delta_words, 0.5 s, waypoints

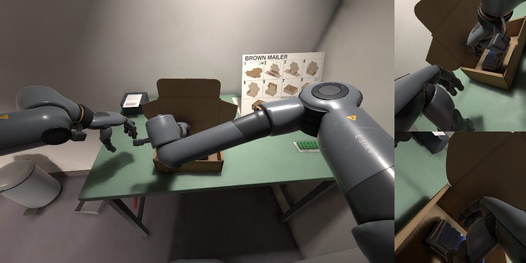R -66 452 382, 17 98 4, 3 -5 100, 59, tips 17 9 124, 27 84 125, 6 84 125, -16 84 120. L -251 383 341, 0 100 0, -56 0 -83, 59, tips 17 -9 123, 27 -84 125, 6 -85 125, -16 -84 121. Base. Head -1 45. Camera 514, 0 70 71, 100 0 0

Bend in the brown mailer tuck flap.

R up 130 near 1 close 1t500500500i500500500m500500500r500500500 L up 130 close 1t500500500i501499500m500500500r500500500 B500500500
